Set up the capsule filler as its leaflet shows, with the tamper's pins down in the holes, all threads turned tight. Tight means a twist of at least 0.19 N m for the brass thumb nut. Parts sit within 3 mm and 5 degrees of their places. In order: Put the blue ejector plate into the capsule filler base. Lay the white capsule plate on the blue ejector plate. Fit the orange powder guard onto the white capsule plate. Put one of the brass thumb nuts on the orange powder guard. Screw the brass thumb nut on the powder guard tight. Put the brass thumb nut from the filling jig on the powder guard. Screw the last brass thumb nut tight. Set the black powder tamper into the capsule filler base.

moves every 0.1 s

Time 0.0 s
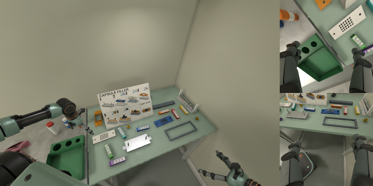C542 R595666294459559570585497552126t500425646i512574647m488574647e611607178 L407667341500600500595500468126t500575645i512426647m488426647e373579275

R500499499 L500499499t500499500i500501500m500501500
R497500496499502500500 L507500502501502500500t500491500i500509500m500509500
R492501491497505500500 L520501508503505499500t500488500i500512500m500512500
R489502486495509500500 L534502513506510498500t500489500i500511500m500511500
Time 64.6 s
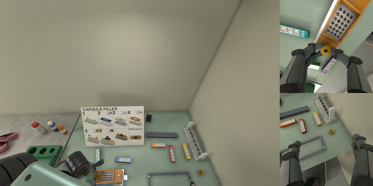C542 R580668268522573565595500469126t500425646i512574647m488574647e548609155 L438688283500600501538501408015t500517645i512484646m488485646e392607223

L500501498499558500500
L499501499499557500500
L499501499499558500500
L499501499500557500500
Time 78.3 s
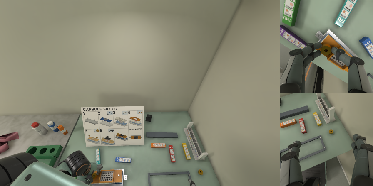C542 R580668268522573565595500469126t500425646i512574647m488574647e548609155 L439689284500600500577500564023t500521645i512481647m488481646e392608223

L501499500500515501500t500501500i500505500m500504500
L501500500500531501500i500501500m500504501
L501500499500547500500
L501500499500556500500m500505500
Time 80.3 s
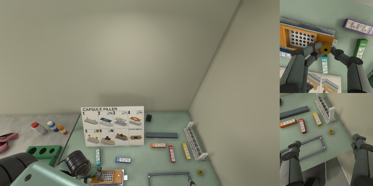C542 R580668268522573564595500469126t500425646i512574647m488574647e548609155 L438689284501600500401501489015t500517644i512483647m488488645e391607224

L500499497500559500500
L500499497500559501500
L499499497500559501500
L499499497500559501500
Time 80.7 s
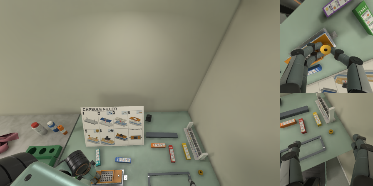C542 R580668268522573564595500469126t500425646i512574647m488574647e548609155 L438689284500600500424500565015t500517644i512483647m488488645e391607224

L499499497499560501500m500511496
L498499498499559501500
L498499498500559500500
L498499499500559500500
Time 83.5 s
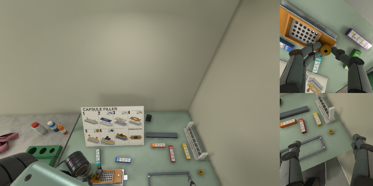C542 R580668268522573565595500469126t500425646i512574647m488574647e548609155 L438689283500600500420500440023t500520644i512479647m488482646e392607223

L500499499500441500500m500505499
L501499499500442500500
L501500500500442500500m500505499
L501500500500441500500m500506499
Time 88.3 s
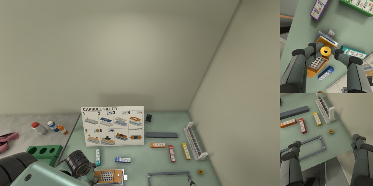C542 R580668268522573565595500469126t500425646i512574647m488574647e548609156 L438689284500600500456500590016t500518645i512485646m488485646e392608224

L501499501501559500500
L501499501501559500500
L501499501500556500500
L501499501500535500500t500487495i500513495m500513495
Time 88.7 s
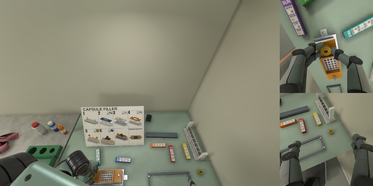C542 R580668268522573565595500469126t500425646i512574647m488574647e548609156 L438689284500600500535500594016t500518645i512485646m488485646e392608224

L500499501500515500500t500489496i500511496m500512496
Lt500490496i500510496m500511496
Lt500489496i500511496m500512496
Lt500491497i500509497m500510497
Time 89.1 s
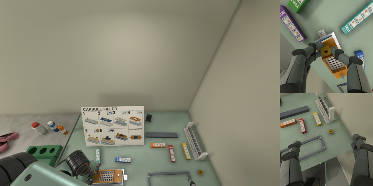C542 R580668268522573565595500469126t500425646i512574647m488574647e548609156 L438689284500600500547500588016t500518645i512485646m488485646e392608224

L500499500500498500500t500497499i500503499m500503499
L500498500500496500500t500501500i500499500m500499500
L500498500500492500500t500502500i500498500m500498500
L500499500500484501500t500503500i500497500m500497500
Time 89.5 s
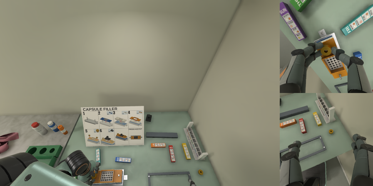C542 R580668268522573565595500469126t500425646i512574647m488574647e548609155 L438689284500600500540500592021t500521645i512483647m488482647e392607224

L500499500500467501500i500497500m500497500
L500499500500451500500
L500499500500444500500t500499500i500497500m500498500
L500500500500442500500t500499500
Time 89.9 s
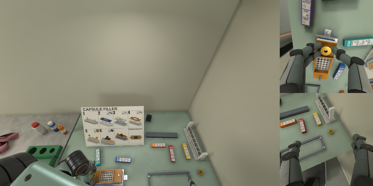C542 R580668268522573565595500469126t500425646i512574647m488574647e548609156 L438689284500600500474500597025t500522645i512480647m488480647e392607224

L500500500500442500500
L500500500500442500500t500501500i500499500m500499500
L500499499500442500500i500499500
L500499499500442500500
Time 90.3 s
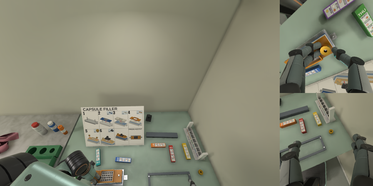C542 R580668268522573565595500469126t500425646i512574647m488574647e548609155 L438689284500600500411500547026t500522645i512479647m488479647e392607224

L500499500500441500500
L501500500500442500500
L501500500500442500500
L501500500500441500500
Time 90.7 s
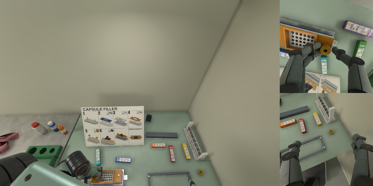C542 R580668268522573565595500469126t500425646i512574647m488574647e548609155 L438689284500600500406500466027t500523645i512479647m488479647e392607224

L501499500500441500500
L501499500500443500500
L501499500500441500500
L500500500500442500500
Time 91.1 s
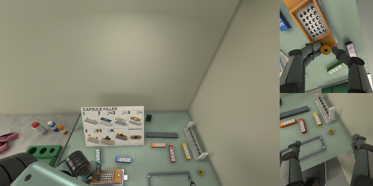C542 R580668268522573565595500469126t500425646i512574647m488574647e548609155 L438689284500600500461500408027t500523645i512479647m488479647e392607224

L501500500500442500500
L501500500500441500500
L501499500500442500500
L501499500500441500500
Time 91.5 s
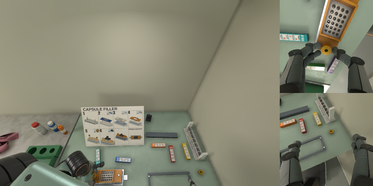C542 R580668268522573565595500469126t500425646i512574647m488574647e548609155 L438689284500600500541500409027t500523645i512479647m488479647e392608223

L501499500500441500500
L501500500500442500500
L500500501500442500500
L500500501500442500500
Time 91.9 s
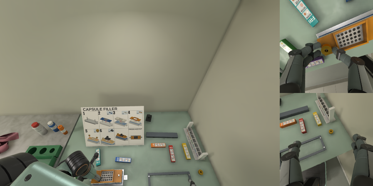C542 R580668268522573565595500469126t500425646i512574647m488574647e548609155 L438689284500600500595500468027t500523645i512479647m488479647e392608223

L501499501500443500500
L501499500500441500500
L500499501500442500500
L500500501500445500500
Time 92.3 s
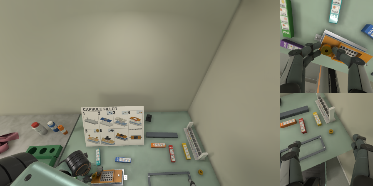C542 R580668268522573565595500469126t500425646i512574647m488574647e548609155 L438689284500600500588500548027t500523645i512479647m488479647e392607224

L500500500500465500500
L501499500500485500500
hold
hold
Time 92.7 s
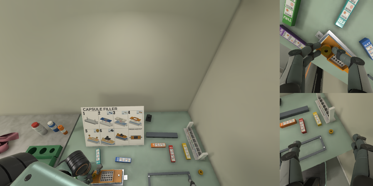C542 R580668268522573565595500469126t500425646i512574647m488574647e548609155 L438689284500600500575500566027t500523645i512479647m488479647e392608224

L501500500500502500500t500496500i500504500m500505500
L501500500500503500500t500495500i500505500m500506500
L501500499500507501500t500495500i500505500m500506500
L501500499500514501500t500500499i500505500m500501500
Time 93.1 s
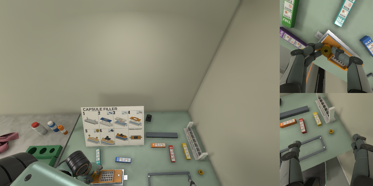C542 R580668268522573565595500469126t500425646i512574647m488574647e548609155 L438689284500600500580500560020t500520646i512483647m488483647e393608223

L501500499500529500500t500501500i500505500
L501500499500544500500t500494498i500503498m500505498
L501499500500552500500t500486496i500508497m500510497
L501499500500553500500t500481493i500514494m500514495
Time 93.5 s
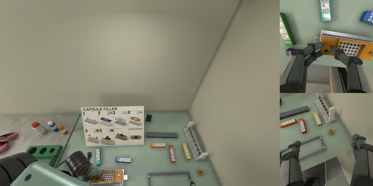C542 R580668268522573565595500469126t500425646i512574647m488574647e548609156 L439689284500600500600500504017t500518645i512483647m488485646e394608222

L501499499500554500500t500487495i500512496m500510497
L500499499500554500500m500510496
L500499499500553500500t500487495
L500499499500555500500m500511496
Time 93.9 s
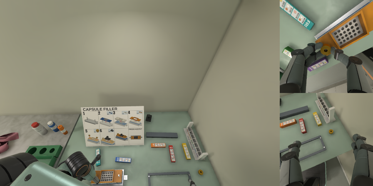C542 R580668268522573565595500469126t500425646i512574647m488574647e548609155 L438689283500600501575500434016t500517645i512483647m488485646e393608222

L500499499500554500500
L500499499500553500500t500486494i500513495
L500499499500554500500t500485493i500514494m500513495
L500499499500553500500t500483492i500516494m500514494
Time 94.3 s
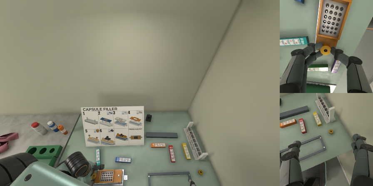C542 R580668268522573565595500469126t500425646i512574647m488574647e548609155 L438689283500600500509500400016t500517645i512483647m488485646e392607222

L500499499500553500500
L500499499500553500500m500515494
L500499499500554501500
L500499499500552501500
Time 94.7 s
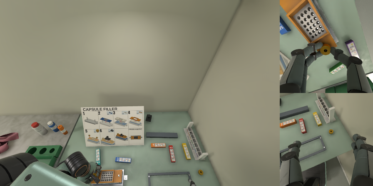C542 R580668268522573564595500469126t500425646i512574647m488574647e548609155 L438689283500600501439501421015t500517645i512483647m488485646e392607223

L500499499499546500500
L499499499499541500500
L499499499500537500500
L500499499500536500500
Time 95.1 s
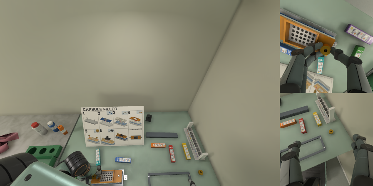C542 R580668268522573564595500469126t500425646i512574647m488574647e548609155 L438689284501600500406501467015t500517645i512483647m488485646e391606224

L500499499500536501500
L499499499500536501500
L499499499500536500500
L499499499499536500500
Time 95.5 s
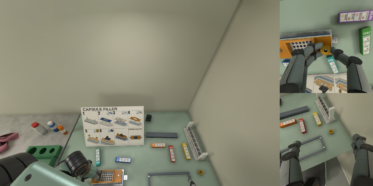C542 R580668268522573565595500469126t500425646i512574647m488574647e548609155 L437689284501600500402501518015t500517645i512484647m488485646e391607224

L499499499500535501500
L499499499500535501500
L499499499500536501500
L499499499500535500500
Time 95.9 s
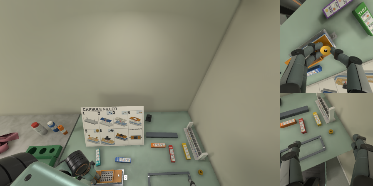C542 R580668268522573565595500469126t500425646i512574647m488574647e548609155 L438689284500600500422500563015t500517645i512484647m488485646e391607224

L499499499500536500500
L499499499500535501500
L499499500500536501500
L500499500500536500500
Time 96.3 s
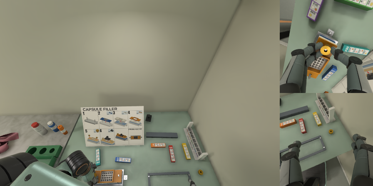C542 R580668268522573565595500469126t500425646i512574647m488574647e548609155 L438689284500600500463500593015t500517645i512484647m488485646e392608224

L499499500500535500500
L499499500500535500500
L500499500500536501500
L500499500500536501500
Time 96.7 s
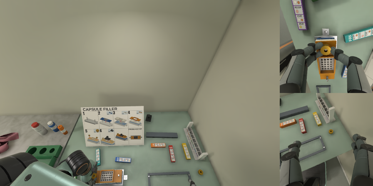C542 R580668268522573565595500469126t500425646i512574647m488574647e548609155 L438689284500600499512501599015t500517645i512484647m488486646e392608224

L500499500501535500500
L500499500501533500500
L499498500500521500500
L499499500500509500500
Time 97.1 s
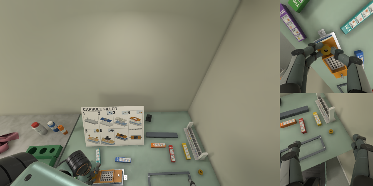C542 R580668268522573565595500469126t500425646i512574647m488574647e548609155 L438689284500600500548500588015t500518645i512484646m488486646e393608223

hold
Li500514495
Lt500486494i500510496m500511495
L499498500500498501500t500495499i500504499m500504499
L499498500500496501500t500501500i500499500m500499500
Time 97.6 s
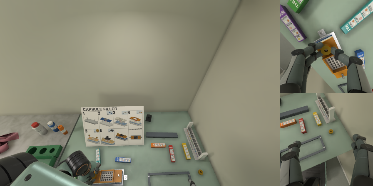C542 R580668268522573565595500469126t500425646i512574647m488574647e548609155 L438689284500600500548500588016t500518645i512484647m488486646e393608223

L499498500500491500500t500502500i500498500m500498500
L499498500500484500500t500502500i500497500m500497500
L500499500500469500500t500502500i500497500m500497500
L500499500500455500500
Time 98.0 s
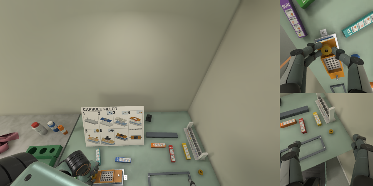C542 R580668268522573565595500469126t500425646i512574647m488574647e548609155 L438689284500600500526500597023t500522646i512481647m488483647e392608223

L500500500500447500500t500501499
L500499500500446500500
L500500500500446500500t500499500
L500499500500447500500t500499500i500499500m500498500
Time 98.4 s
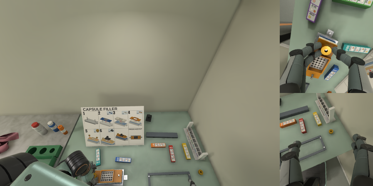C542 R580668268522573565595500469126t500425646i512574647m488574647e548609155 L438689284500600500453500588025t500522645i512480647m488481647e392607224

L500500500500446500500
L500499500500446500500i500499500m500498500
L500500500500447500500t500501500
L501499500500446500500m500499500
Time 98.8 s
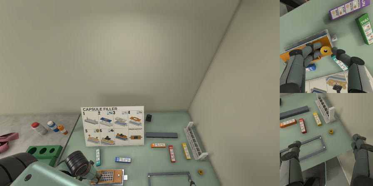C542 R580668268522573565595500469126t500425646i512574647m488574647e548609155 L438689284500600500405500531025t500522645i512479647m488479647e391607224

L501499499500447500500
L501499499500446500500
L500500500500446500500
L501500500500450500500
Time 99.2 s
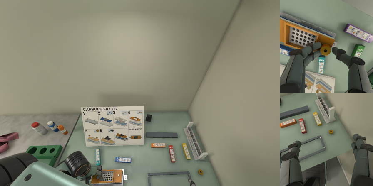C542 R580668268522573565595500469126t500425646i512574647m488574647e548609155 L438689283500600500410500457027t500523645i512479647m488479647e392607223

L501500500500467500500
L501499500500486500500
hold
hold
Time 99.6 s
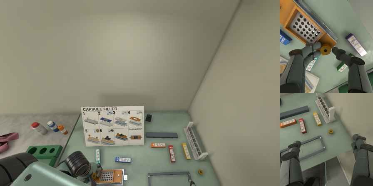C542 R580668268522573565595500469126t500425646i512574647m488574647e548609155 L438689283500600500426500432027t500523645i512479647m488479647e392607223

L500500500500502500500t500497501i500505500m500505500
L499500500500503500500t500496501i500506500
L499500500500507500500t500495500i500506500m500505500
L499500500500513500500t500494500i500501500m500501500
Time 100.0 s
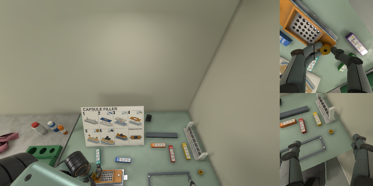C542 R580668268522573565595500469126t500425646i512574647m488574647e548609155 L438689284500600500423500436021t500519646i512482648m488481647e391607224

L499500500499523500500t500498499i500503499m500502499
L500500500499532500500t500492497i500509497m500507498
L500500500500537500500t500485493i500516494m500513495
L500500500500538500500t500481491i500520492m500516494
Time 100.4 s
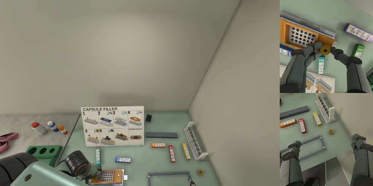C542 R580668268522573565595500469126t500425646i512574647m488574647e548609155 L438689284500600500404500472018t500517645i512482647m488483647e391607224

L500499500500538500500
L500499500500538500500m500514495
L500499500500538500500i500518493
L500499500500538500500
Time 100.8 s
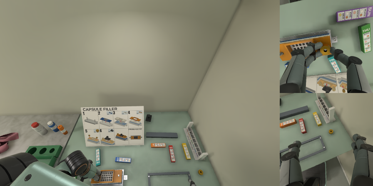C542 R580668268522573565595500469126t500425646i512574647m488574647e548609155 L437689284500600500403500525016t500516645i512483647m488484646e391607224

L500499500500538500500
L500499500500538500500
L500499500500538501500
L500499499500537501500
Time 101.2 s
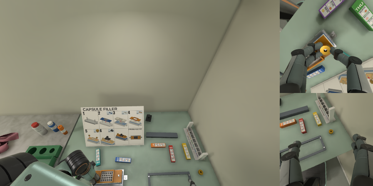C542 R580668268522573565595500469126t500425646i512574647m488574647e548609155 L438689284500600499429501570015t500516645i512483647m488485646e391607224

L500499499500529500500
L499499499500520500500
L499499499500515500500
L500500500500499500500
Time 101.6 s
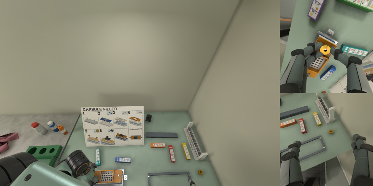C542 R580668268522573565595500469126t500425646i512574647m488574647e548609155 L438689284500600500455500589015t500516645i512483647m488486646e392608224

L500500500500494500500
L499499499t500483493i500518493m500510496
hold
hold
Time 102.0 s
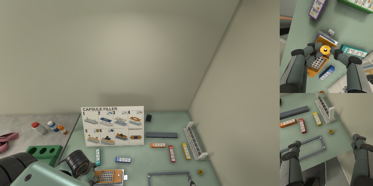C542 R580668268522573565595500469126t500425646i512574647m488574647e548609155 L438689284501600500450500587015t500516645i512483647m488486646e392608224

R502503503499499498500t500501500i500499500m500499500 L500499500500499500500t500484493i500517493m500510496
R504507505499497496500t500510500i500490500m500490500 L500499500500497500500t500493497i500508497m500504498
R506509507498495494500t500512500i500488500m500488500 L499498500500491500500t500501500i500499500m500499500
R506510507497494493500t500511499i500489499m500489499 L500497500500482500500t500502500i500498500m500498500
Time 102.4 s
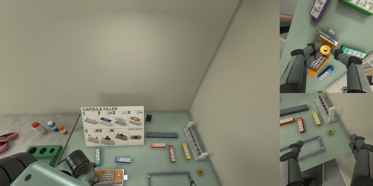C542 R582670270523573564596494472114t500434646i512565647m488565647e549612158 L438689285501600500445501584017t500517645i512482647m488485646e392608224

R506509507496493493500t500508499i500490499m500490499 L500497500500467500500t500503500i500497500m500498500
R505509507495493493500t500506500i500489500m500489500 L500497500500453500500t500504500i500497500m500497500
R506508508494493493500t500506500i500488500m500488500 L500497500500446500500t500509500i500492499m500490500
R506509508493493494500t500506500i500488500m500487500 L501497500500445500500m500489499
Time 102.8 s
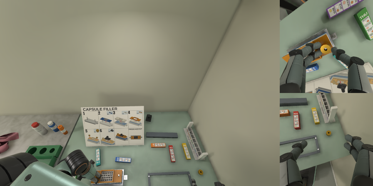C542 R584674273524575562597483483092t500442646i512552647m488552647e549616162 L438688285501600500408501539027t500523645i512478647m488480647e391607225

R506509508492493495500t500507500i500488500m500488500 L501498500500444500500i500495500m500493500
R506509508491493496500t500508500i500488500m500488500 L501498500500444500500
R506508508491494497500t500508500i500488500m500489500 L501498500500445500500
R506508508491494498500t500509500i500495500m500495500 L500498500500444500500
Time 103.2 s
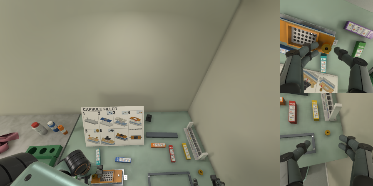C542 R586678276523581555597476495069t500451646i512538647m488538647e551622169 L438687284500600501408501462038t500528645i512472647m488473646e390606225

R506508508490494499500t500509500i500495500m500495500 L500498500500444500500
R506508508490494500500t500509500 L500497500500444500500
R506508508490494501500t500501500 L501497500500445500500
R505509508490495501500t500510499i500491499m500491499 L501498500500445500500
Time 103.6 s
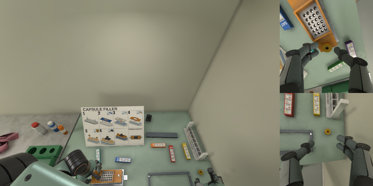C542 R588682279519587545597475506056t500461646i512533647m488533647e556627177 L438687284500600501461501408038t500528645i512472647m488473646e390606225

R505509509490495501500t500505500i500499500m500499500 L501498500500443500500
R505508509490495501500i500501500m500501500 L500497500500447500500
R506507509490494502500 L501491502501465499500
R505508510490494503500 L503486505503482498500
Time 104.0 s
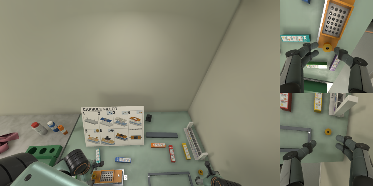C542 R590685283515593533596479517049t500466646i512532646m488532646e560632187 L438685285500600501529501404038t500528645i512472647m488473646e389605226

R505508510490495503500 L506484509506489497500
R505508509490495503500m500501500 L507487512509488496500
R505508508490495503500 L508490514510487495500
R505509508490495503500 L509492515511486494500
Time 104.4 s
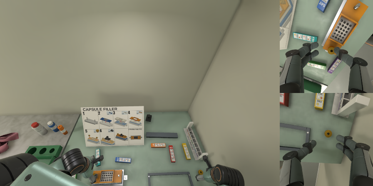C542 R592689286509598520595486527050t500466646i512532646m488533646e565635198 L441680290504599512545509411038t500528645i512472647m488473646e384600229

R504509509490495503500 L510493515511485494500
R504509509490495504500 L510494515511485493500
R504509507491495504500 L509495515510486493500
R504510506491496504500 L510495515510486492500
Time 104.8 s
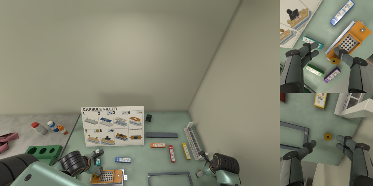C542 R593693289503600507593495535050t500466646i512532646m488533646e568637210 L445677296509596528563516424038t500528645i512472647m488473646e385601225

R503511504493497503500 L511494515510485491500
R502511503496498502500 L511493513510486490500
R501507500 L512493511510487490500
L514493510510487490500
